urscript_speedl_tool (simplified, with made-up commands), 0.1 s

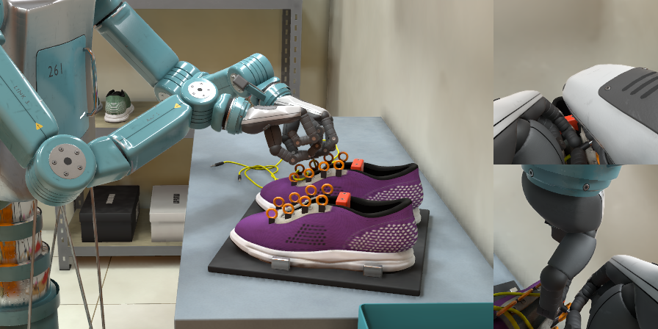R 118 431 1363, 59 78 -22, 80 -60 2, 0, tips 18 38 106, 19 51 108, 7 45 63. L 122 442 1384, 8 79 -60, -96 22 17, 0, tips 17 -35 106, 19 -53 107, 6 -44 73. Base. Camera 555, 0 31 95, 100 -1 0

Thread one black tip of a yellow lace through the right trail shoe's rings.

right: speedl(in_tool([0.000, 0.000, 0.000, 0.00, 0.00, 0.00]), a=5)
right: rq_move(254)
right: set_thumb([0.000, 0.000, 0.000])
right: set_index([0.000, 0.000, 0.000])
right: set_middle([0.000, 0.000, 0.000])
left: speedl(in_tool([0.000, 0.000, 0.000, 0.00, 0.00, 0.00]), a=5)
left: rq_move(255)
left: set_thumb([0.005, -0.010, -0.001])
left: set_index([0.001, 0.009, -0.004])
left: set_middle([0.000, 0.000, 0.000])
set_base([0.000, 0.000, 0.00])
